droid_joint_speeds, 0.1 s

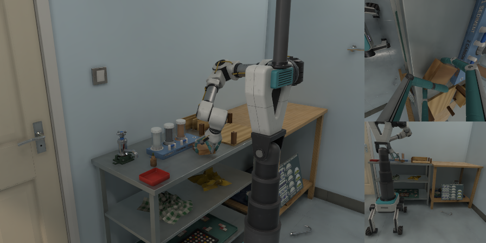R joints 88 7 -119 121 -123 95 -27, 364 -45 838, 44 -28 -85, 72 -46 52, 98, tips 0 53 154, 49 28 201, -50 28 201. Torso joints 396. Base. Camera -608 1134 1506, 67 -68 -30, -72 -70 -1

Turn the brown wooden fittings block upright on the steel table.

[-0.09, -0.24, 0.28, -0.55, 0.40, 0.26, 0.25, 0.52, 0.000, 0.000, 0.000, 0.000, 0.000, 0.000, 0.000, 0.000, 0.000, 0.000, 0.000, 0.000, 0.00]
